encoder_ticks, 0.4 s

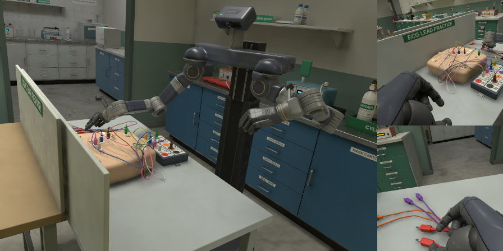R joints 55 41 -65 76 -19 -92 143, 534 -514 41, 58 -40 -71, -57 -82 1, 11, tips 14 28 124, 15 66 126, 7 44 74, -10 40 66, -21 39 60. L joints 83 78 -67 84 128 -88 -28, 416 324 259, -18 -50 -85, -75 63 -21, 11, tips 15 -28 125, 15 -65 126, 7 -43 74, -10 -41 66, -21 -39 60. Torso joints 543. Base. Camera 1309 773 590, -74 -59 -33, -65 76 10
2679,2518,1310,2918,1833,1004,3676,11,14,28,124,15,66,126,7,44,74,-10,40,66,-21,39,60,2996,2938,1281,3000,3502,1044,1728,11,15,-28,125,15,-65,126,7,-43,74,-10,-41,66,-21,-39,60,543,0,0,2048

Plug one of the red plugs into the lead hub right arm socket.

2675,2518,1311,2908,1833,1014,3680,11,15,29,124,15,66,126,7,44,74,-10,40,66,-21,39,60,2995,2938,1281,2999,3502,1044,1728,11,15,-29,125,15,-65,126,7,-43,74,-10,-41,66,-22,-39,60,543,0,0,2048
